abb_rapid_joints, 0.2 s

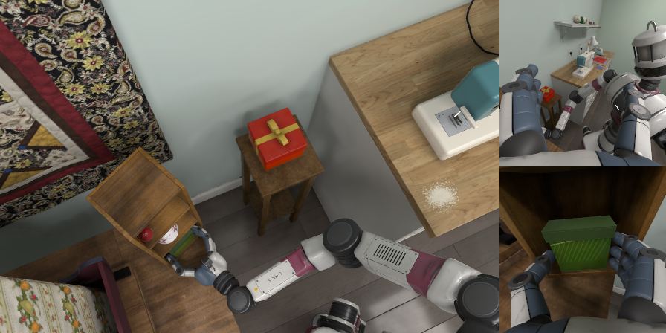R joints 49 17 98 66 147 -70 -161, 716 -171 50, 93 -33 -19, -33 -94 0, 86, tips 0 -53 145, 23 50 147, 0 51 147, -23 51 147. L joints 144 46 60 86 23 -77 16, 430 104 707, -32 -94 -11, -95 32 3, 126, tips 0 76 145, 23 -74 147, 0 -74 147, -23 -74 147. Torso joints 237. Camera 464 -55 1278, 13 -31 -94, -92 -38 0
T_ROB_R: MoveAbsJ [48.7,16.7,98.0,65.5,146.9,-69.8,-161.0], vmax, fine, tool0;
T_ROB_R: g_MoveTo 85.6;
T_ROB_R: Set_thumb [0.0,-52.5,144.8];
T_ROB_R: Set_index [23.0,50.4,146.5];
T_ROB_R: Set_middle [0.0,50.8,146.7];
T_ROB_R: Set_ring [-23.0,50.8,146.6];
T_ROB_L: MoveAbsJ [144.2,46.3,59.7,85.7,22.7,-76.9,16.0], vmax, fine, tool0;
T_ROB_L: g_MoveTo 126.1;
T_ROB_L: Set_thumb [0.0,75.7,144.9];
T_ROB_L: Set_index [23.0,-74.1,146.5];
T_ROB_L: Set_middle [0.0,-74.1,146.5];
T_ROB_L: Set_ring [-23.0,-74.1,146.5];
Set_torso [237.3];

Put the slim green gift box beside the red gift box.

T_ROB_R: MoveAbsJ [48.7,16.8,98.0,65.6,146.9,-69.8,-161.0], vmax, fine, tool0;
T_ROB_R: g_MoveTo 76.2;
T_ROB_R: Set_thumb [0.0,-47.5,144.8];
T_ROB_R: Set_index [23.0,45.4,146.5];
T_ROB_R: Set_middle [0.0,45.8,146.7];
T_ROB_R: Set_ring [-23.0,45.8,146.6];
